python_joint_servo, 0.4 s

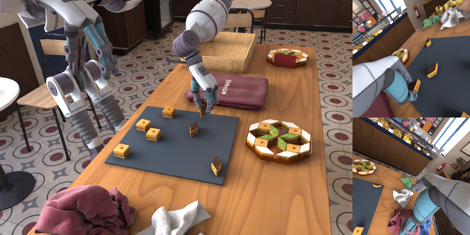R joints 25 109 11 127 -93 60 -134, 573 -391 406, 0 0 -100, 100 0 0, 119, tips 21 -14 152, 30 130 154, 6 130 155. L joints 110 45 -113 128 32 -67 90, 592 66 63, 1 0 -100, -98 19 -1, 13, tips 21 -33 153, 23 -80 155, 9 -54 93. Torso joints 478. Base. Camera 1122 -764 652, -53 65 -54, 79 61 -5
right.servo_j([0.434, 1.906, 0.192, 2.222, -1.617, 1.051, -2.342])
right.gripper.move(0.119)
right.move_thumb(0.021, -0.014, 0.152)
right.move_index(0.030, 0.130, 0.154)
right.move_middle(0.006, 0.130, 0.155)
left.servo_j([1.919, 0.780, -1.966, 2.238, 0.562, -1.175, 1.575])
left.gripper.move(0.013)
left.move_thumb(0.021, -0.033, 0.153)
left.move_index(0.023, -0.080, 0.155)
left.move_middle(0.009, -0.054, 0.093)
torso.move(0.478)
base.move(0.000, 0.000, 0.000)

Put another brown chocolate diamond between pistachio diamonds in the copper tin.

right.servo_j([0.432, 1.907, 0.192, 2.221, -1.618, 1.050, -2.342])
left.servo_j([1.951, 0.728, -1.928, 2.154, 0.651, -1.259, 1.665])
left.gripper.move(0.000)
left.move_thumb(0.022, -0.040, 0.152)
left.move_index(0.024, -0.074, 0.154)
left.move_middle(0.009, -0.054, 0.086)
